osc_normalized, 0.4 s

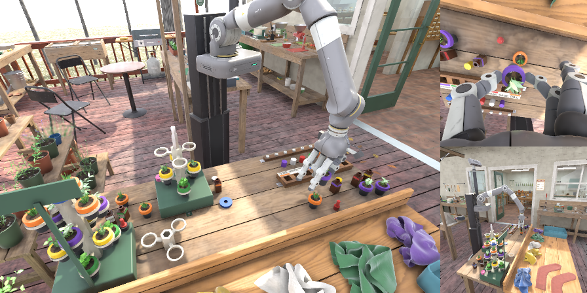R 684 -29 950, 1 0 -100, -19 -98 0, 45, tips 0 -35 176, 30 99 175, 0 33 178, -30 99 175. Base. Camera 965 -741 1520, -66 51 -55, 62 78 -2

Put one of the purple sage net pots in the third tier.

[-0.358, -0.574, 0.240, -0.012, -0.004, 0.719, 0.60, 0.000, 0.000, 0.000, 0.000, 0.003, -0.008, 0.000, 0.000, 0.000, 0.000, 0.003, -0.008, 0.000, 0.000, 0.000]
